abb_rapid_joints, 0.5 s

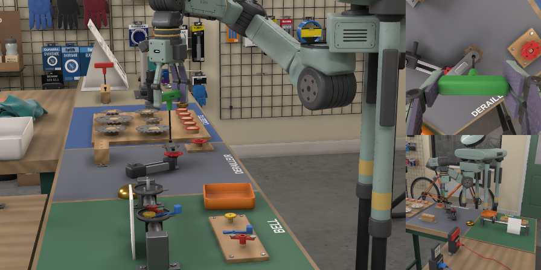R joints 54 114 -69 114 -59 98 96, 608 74 157, 0 0 -100, -47 -88 0, 73. Torso joints 610. Base. Camera 309 1680 452, 13 -96 -23, -99 -13 -1
MoveAbsJ [53.7,113.9,-68.6,114.4,-59.3,97.8,95.7], vmax, fine, tool0;
g_MoveTo 73.3;
Set_torso [610.0];
Set_base [0.0,0.0,0.0];

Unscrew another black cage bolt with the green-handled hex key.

MoveAbsJ [55.1,116.3,-70.6,115.1,-58.1,94.7,149.9], vmax, fine, tool0;
g_MoveTo 63.6;
Set_base [0.1,0.0,0.0];
